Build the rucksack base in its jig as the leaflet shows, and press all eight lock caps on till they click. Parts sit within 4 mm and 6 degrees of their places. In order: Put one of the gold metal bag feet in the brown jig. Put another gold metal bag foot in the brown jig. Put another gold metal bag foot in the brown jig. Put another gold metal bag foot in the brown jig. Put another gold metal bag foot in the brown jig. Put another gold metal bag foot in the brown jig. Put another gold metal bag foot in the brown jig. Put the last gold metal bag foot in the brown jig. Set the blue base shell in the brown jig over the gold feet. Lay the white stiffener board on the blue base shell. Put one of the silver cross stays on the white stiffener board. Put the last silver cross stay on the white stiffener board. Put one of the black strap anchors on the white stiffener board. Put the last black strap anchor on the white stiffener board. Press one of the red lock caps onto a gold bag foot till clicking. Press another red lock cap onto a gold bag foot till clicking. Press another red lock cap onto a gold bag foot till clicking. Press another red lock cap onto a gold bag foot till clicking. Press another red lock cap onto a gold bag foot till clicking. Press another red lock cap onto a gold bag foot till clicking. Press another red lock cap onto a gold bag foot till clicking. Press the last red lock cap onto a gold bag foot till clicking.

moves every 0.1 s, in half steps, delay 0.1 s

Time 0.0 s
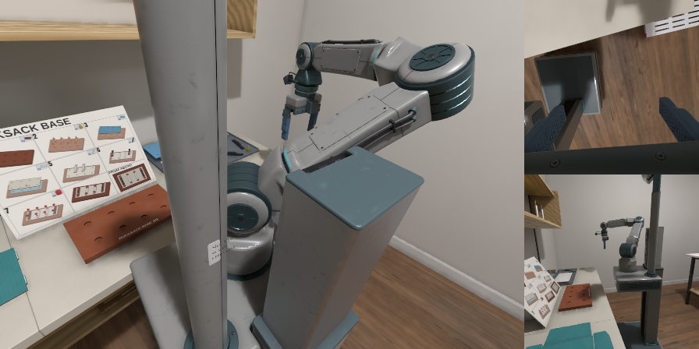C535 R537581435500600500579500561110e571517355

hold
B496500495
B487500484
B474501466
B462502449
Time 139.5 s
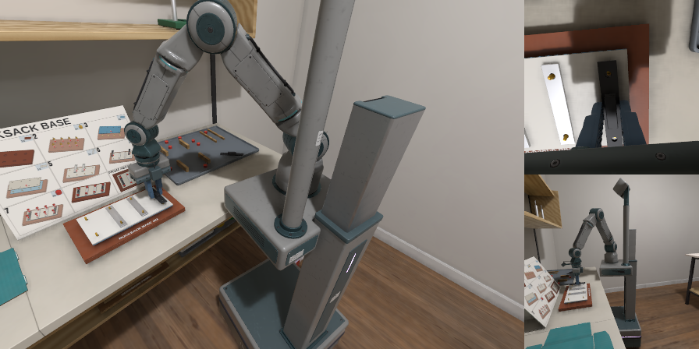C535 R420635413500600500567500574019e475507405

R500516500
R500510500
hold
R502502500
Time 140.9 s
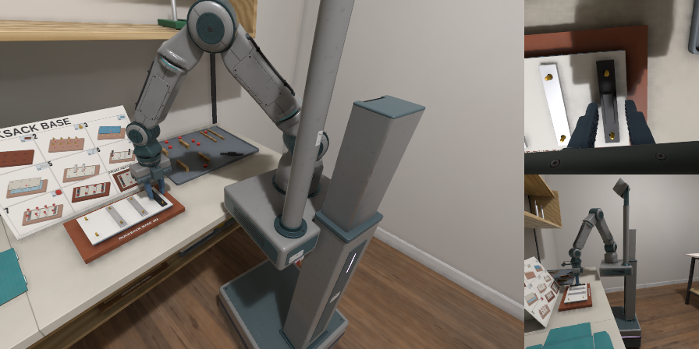C535 R421633414500600500566500575031e476506406

R562494613500474500500
R565498617500472500500
R565500615500472500500
R565500617500472500503
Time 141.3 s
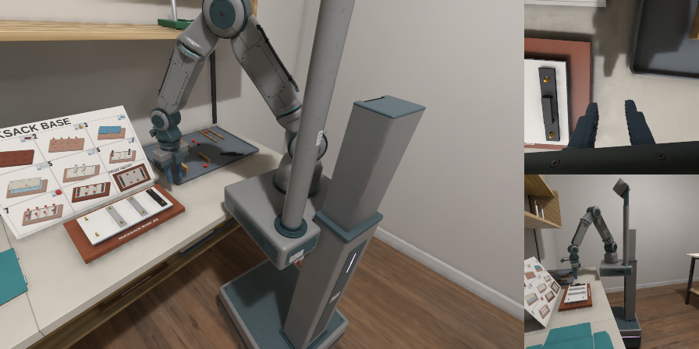C535 R433631435499600500553501585031e481500420

R563500617500472500500
R565500617502472498500
R565502615502472498500
R565500615500472500500
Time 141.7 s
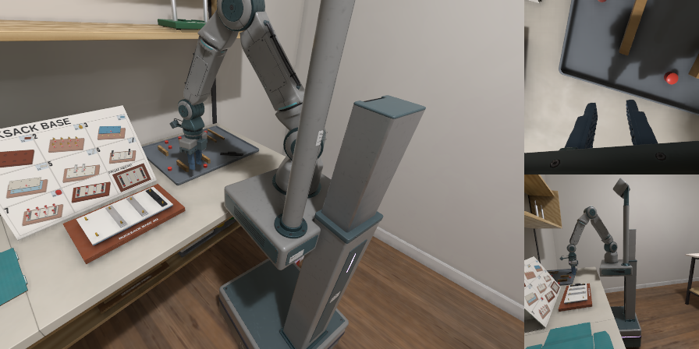C535 R447631459500600500535500594034e488498436

R565500617500472500500
R565500617502472500500e533506565
R563502617502472500500e533508563
R563502615500472500500
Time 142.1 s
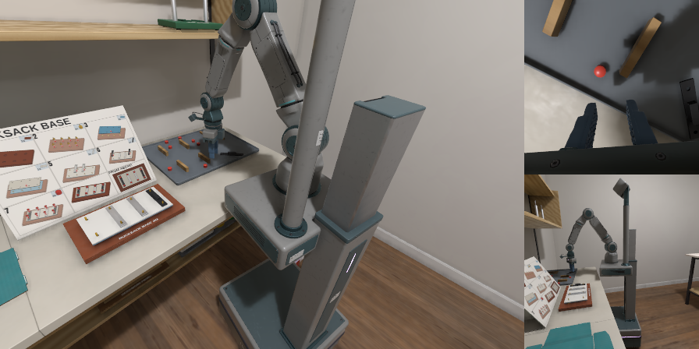C535 R461631482500600500515500599034e496498451

R560504607500474500500
R553508592500478500500
R535518563502486500500
R519526538502492500500
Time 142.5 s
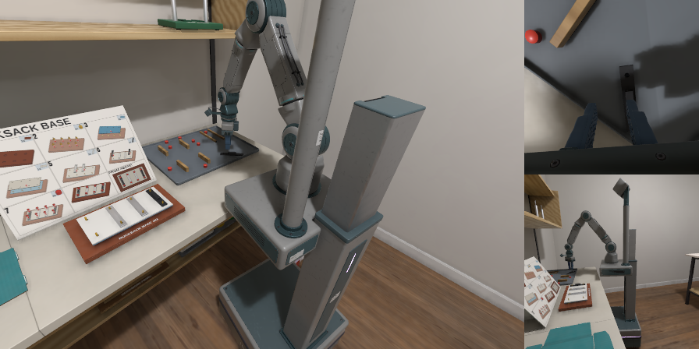C535 R473632504500600500497500600034e503501464

R507522515
hold
hold
hold
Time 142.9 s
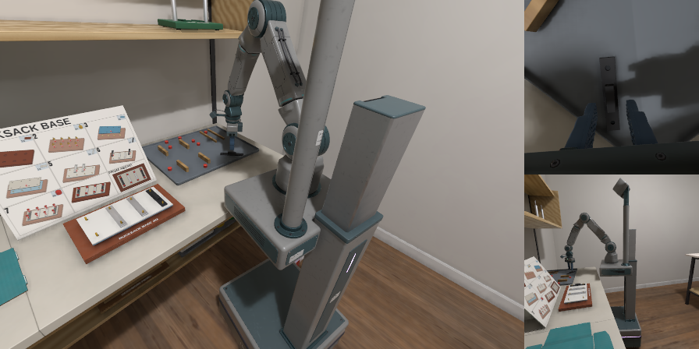C535 R476636509500600500493500600034e504504469

R500512498
R500524498498500498500
R500534498
R498534500
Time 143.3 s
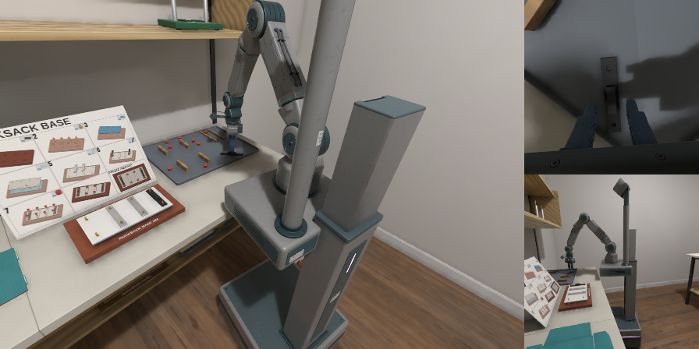C535 R476638509500600500493500600034e503505470

R500532500
R500526500
hold
R500504500
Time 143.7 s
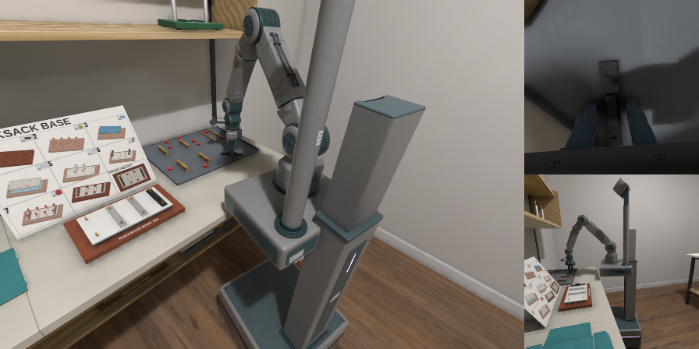C535 R476645509501600499493501600034e500509474

hold
R500500500500500500466
R500500500
hold
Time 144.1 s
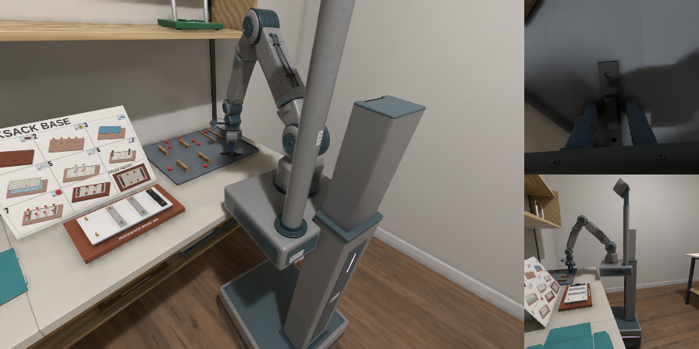C535 R476645509501600500493500600032e500510474

hold
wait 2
R500476500
R498450496
R484430473500504500500
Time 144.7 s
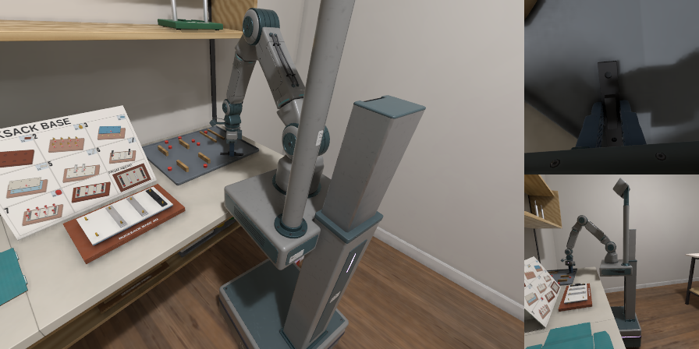C535 R476644509501600499493501600019e500509473

R464432445500510500500
R444454417500514500500
R434480399500518500500
R430494390500520500500
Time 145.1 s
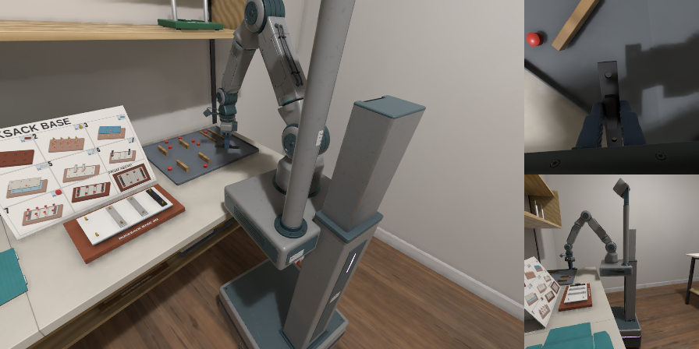C535 R469631499500600500499500600019e501500461

R428496388500520500500
R428496388500518500500
R428498388498518500500
R428496388498518500500
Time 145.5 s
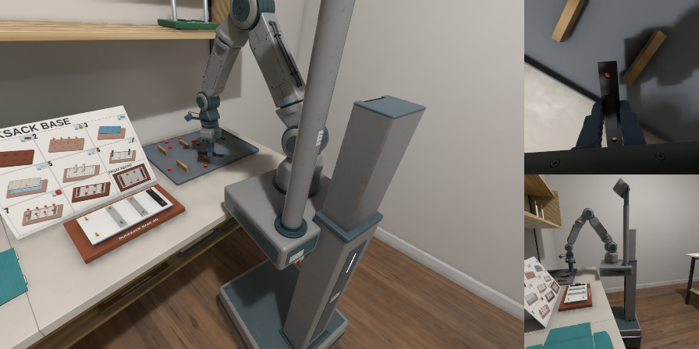C535 R454630476500600500513499599019e492498447

R428496388500520500500
R428496388500520502500e466508425
R428496390500520502500
R428496390500518500500
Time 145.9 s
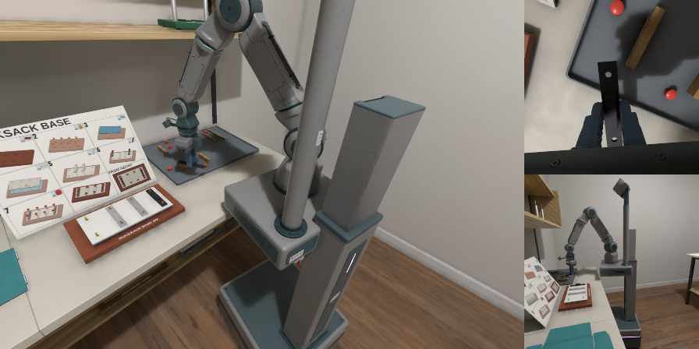C535 R439629453500600500527500596019e485499433

R428496390500518500500
R428496388498520500500
R428494390498520502500
R428496390500518500500
